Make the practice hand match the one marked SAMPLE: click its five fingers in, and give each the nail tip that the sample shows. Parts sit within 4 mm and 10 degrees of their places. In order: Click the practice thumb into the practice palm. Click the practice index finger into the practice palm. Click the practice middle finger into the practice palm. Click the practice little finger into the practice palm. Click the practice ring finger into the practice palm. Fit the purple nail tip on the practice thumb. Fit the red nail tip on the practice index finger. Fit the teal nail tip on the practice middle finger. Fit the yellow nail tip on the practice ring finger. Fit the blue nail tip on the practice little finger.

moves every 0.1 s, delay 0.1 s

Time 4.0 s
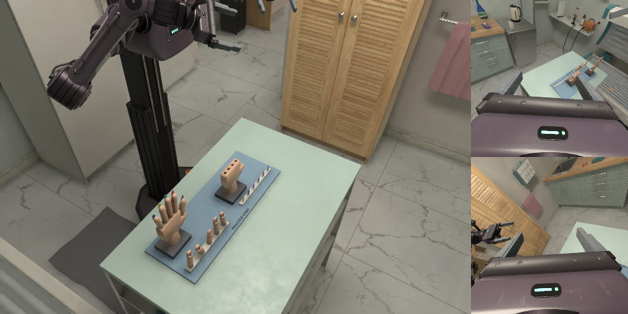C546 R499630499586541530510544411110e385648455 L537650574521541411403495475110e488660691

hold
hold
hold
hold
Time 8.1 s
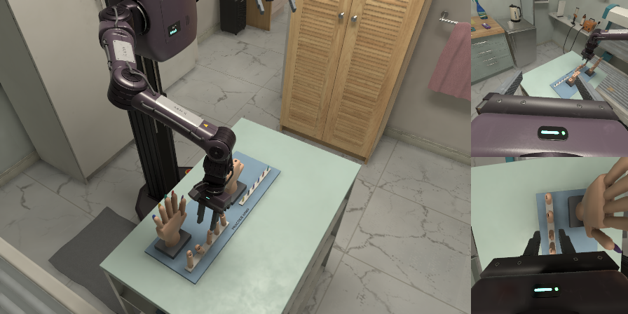C546 R474745413481594471416500555037e425647455 L536650574521541411403495474110e488660691

R497498501
R498498501
hold
hold
hold
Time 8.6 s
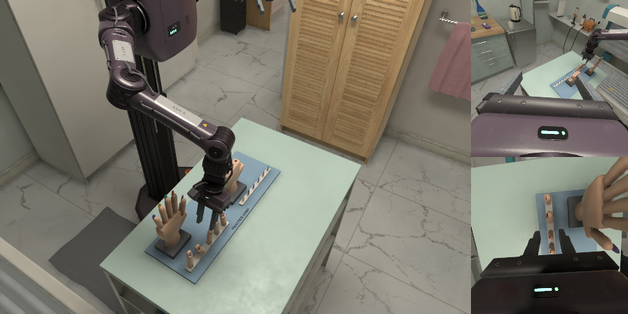C546 R474745413481594471416500555037e424647455 L536650574521541411403495474110e488660691

R497506499
R495513496
R493521492
R492526490
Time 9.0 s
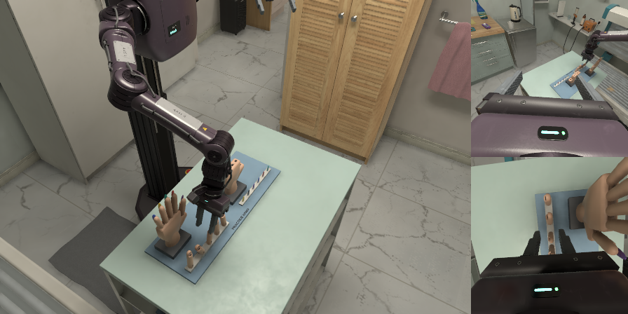C546 R473749411481594471416500555037e425648455 L536650574521541411403495474110e488660691

R491529490
R492529490
R492527491
R493523493
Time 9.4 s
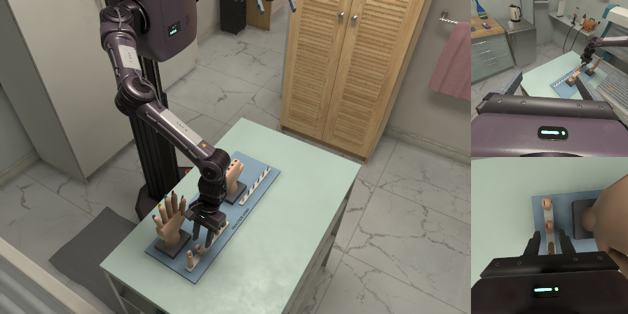C546 R469763406481594472416500555037e429657458 L536650574521541411403495474110e488660691

R495516495
R497510497
R498505499
hold
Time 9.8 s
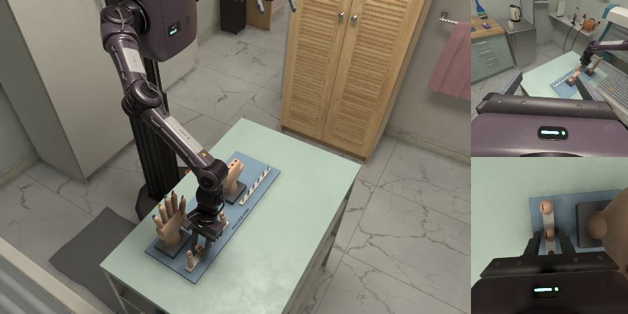C546 R468769404481594471416500555037e431661461 L536650574521541411403495474110e488660691

hold
R499498501500501500463
hold
R499499501500500500500
hold
